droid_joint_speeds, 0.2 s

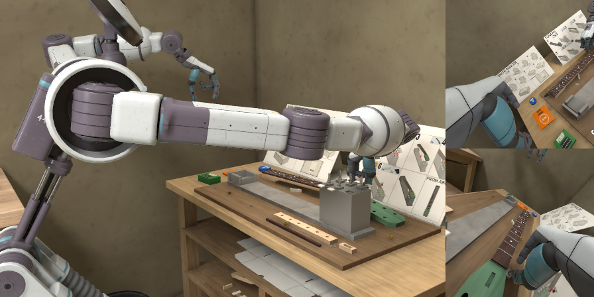R joints 108 17 -85 40 123 -79 -86, 904 -57 80, -2 6 -100, -21 97 7, 6, tips 21 39 154, 24 77 155, 9 54 93. L joints 63 109 -26 121 93 -57 26, 561 516 352, 0 0 -100, -100 0 0, 42, tips 21 -15 153, 21 -100 155, 9 -54 93. Torso joints 421. Base. Camera -19 -1274 566, 33 92 -23, 94 -35 -4

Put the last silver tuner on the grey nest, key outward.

[-0.06, -0.01, 0.00, -0.01, -0.02, 0.04, -0.03, 0.95, 0.000, 0.000, 0.000, 0.000, 0.000, 0.000, 0.000, 0.000, 0.000, 0.00, 0.00, -0.02, -0.01, 0.00, 0.01, -0.01, 0.65, 0.000, 0.000, 0.000, 0.000, 0.000, 0.000, 0.000, 0.000, 0.000, 0.003, 0.000, 0.000, 0.00]
